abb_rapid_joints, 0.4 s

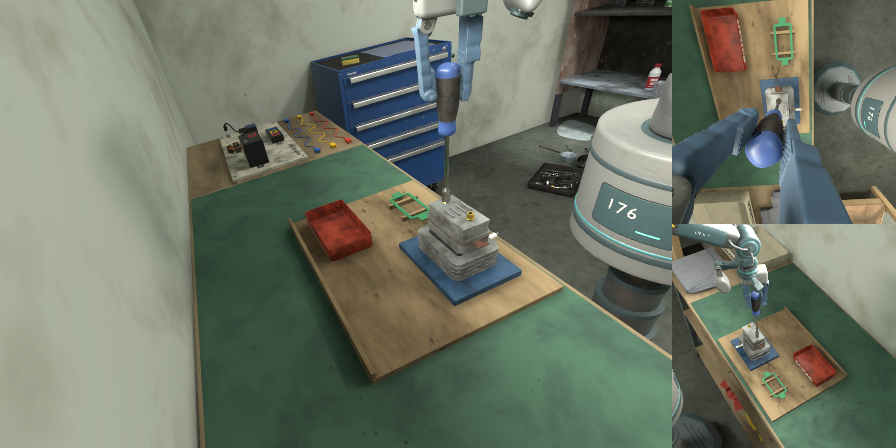R joints 18 12 107 0 61 -81, 483 -147 1162, 0 0 -100, -89 45 0, 33. Torso joints 243. Base. Camera 862 238 1317, -29 -77 -57, -87 46 -16
MoveAbsJ [18.0,12.2,106.7,0.0,60.8,-81.0], vmax, fine, tool0;
g_MoveTo 32.7;
Set_torso [243.3];
Set_base [0.0,0.0,0.0];

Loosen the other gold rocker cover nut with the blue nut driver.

MoveAbsJ [19.3,13.3,105.2,-0.1,61.7,-133.7], vmax, fine, tool0;
g_MoveTo 17.2;
